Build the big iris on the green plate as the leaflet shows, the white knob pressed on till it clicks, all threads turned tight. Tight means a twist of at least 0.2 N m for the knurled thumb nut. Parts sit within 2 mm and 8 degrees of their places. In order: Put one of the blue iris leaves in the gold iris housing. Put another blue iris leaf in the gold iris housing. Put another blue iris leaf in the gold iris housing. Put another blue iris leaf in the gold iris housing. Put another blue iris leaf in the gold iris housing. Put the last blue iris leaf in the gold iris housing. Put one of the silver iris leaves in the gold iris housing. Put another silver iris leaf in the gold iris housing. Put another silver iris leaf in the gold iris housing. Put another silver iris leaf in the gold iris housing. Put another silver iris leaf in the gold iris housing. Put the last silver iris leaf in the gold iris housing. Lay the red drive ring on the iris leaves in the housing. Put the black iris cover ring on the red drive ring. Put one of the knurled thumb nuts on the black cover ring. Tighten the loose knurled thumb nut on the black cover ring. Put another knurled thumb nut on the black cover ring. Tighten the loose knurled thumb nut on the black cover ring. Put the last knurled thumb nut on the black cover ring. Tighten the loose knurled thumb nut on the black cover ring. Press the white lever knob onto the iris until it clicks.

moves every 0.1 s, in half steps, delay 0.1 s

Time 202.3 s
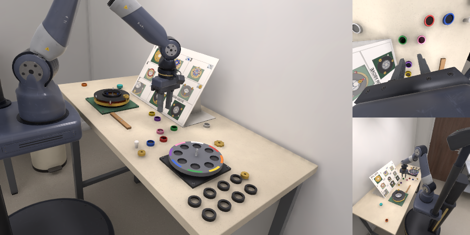C525 R501595471500600501448501415035e440481460

R588500416500426500500
R581500421500432498500
R569500432500440498500
R549500453498456498500
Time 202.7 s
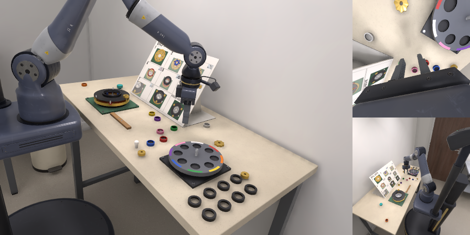C525 R520595453500600501498501400035e452490453

R530500469498472498500
R512498487500488500500
R503498497
hold
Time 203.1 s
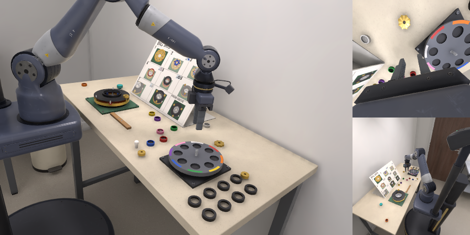C525 R526595447499600501516501401035e455492451

R498500500
B500499500
B500493500
B501481500
